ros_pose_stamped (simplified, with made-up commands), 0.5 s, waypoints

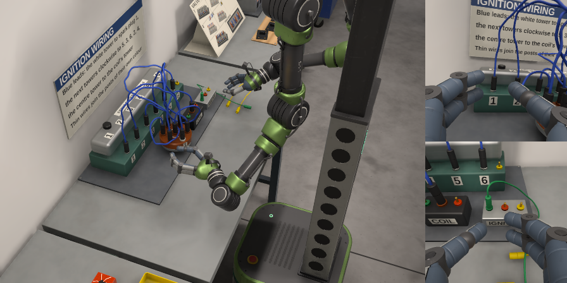R 389 -149 116, 87 4 -49, 7 -100 5, 20, tips 0 -19 146, 12 18 147, -12 18 147. L 394 317 162, 98 -10 16, -10 -99 0, 28, tips 0 23 146, 12 -22 147, -12 -22 147. Base. Camera -206 1464 1420, 28 -68 -68, -93 -38 0
right_pose: {position: {x: 0.3889, y: -0.1492, z: 0.1156}, orientation: {x: 0.863, y: 0.044, z: 0.504, w: 0.001}}
right_gripper: {position: 0.0205}
right_thumb: {thumb_x: 0.0000, thumb_y: -0.0194, thumb_z: 0.1458}
right_index: {index_x: 0.0115, index_y: 0.0179, index_z: 0.1467}
right_middle: {middle_x: -0.0115, middle_y: 0.0184, middle_z: 0.1467}
left_pose: {position: {x: 0.3943, y: 0.3174, z: 0.1622}, orientation: {x: 0.648, y: -0.035, z: 0.760, w: 0.039}}
left_gripper: {position: 0.0277}
left_thumb: {thumb_x: 0.0000, thumb_y: 0.0229, thumb_z: 0.1457}
left_index: {index_x: 0.0115, index_y: -0.0217, index_z: 0.1465}
left_middle: {middle_x: -0.0115, middle_y: -0.0220, middle_z: 0.1467}
base: {forward: 0.0000, left: 0.0000, turn_left: 0.000}

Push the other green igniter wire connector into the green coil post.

right_pose: {position: {x: 0.3572, y: -0.1737, z: 0.1084}, orientation: {x: 0.978, y: 0.001, z: 0.210, w: 0.007}}
right_gripper: {position: 0.0199}
right_thumb: {thumb_x: 0.0000, thumb_y: -0.0192, thumb_z: 0.1458}
right_index: {index_x: 0.0115, index_y: 0.0176, index_z: 0.1466}
right_middle: {middle_x: -0.0115, middle_y: 0.0181, middle_z: 0.1466}
left_pose: {position: {x: 0.3944, y: 0.3172, z: 0.1621}, orientation: {x: 0.648, y: -0.035, z: 0.760, w: 0.039}}
left_gripper: {position: 0.0274}
left_index: {index_x: 0.0115, index_y: -0.0211, index_z: 0.1464}
base: {forward: 0.0000, left: 0.0002, turn_left: 0.000}
